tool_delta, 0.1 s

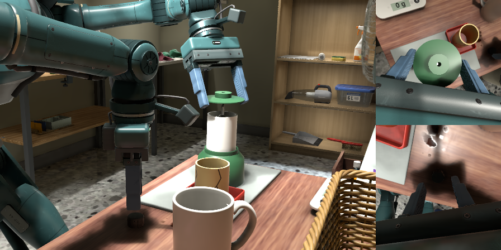R -79 265 606, 0 100 0, 7 0 -100, 48. L 71 142 782, 24 87 -43, -88 1 -48, 80. Camera 318, 0 24 97, 100 -2 0

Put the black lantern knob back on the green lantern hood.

R501499502500500500498 L499500500500500500496
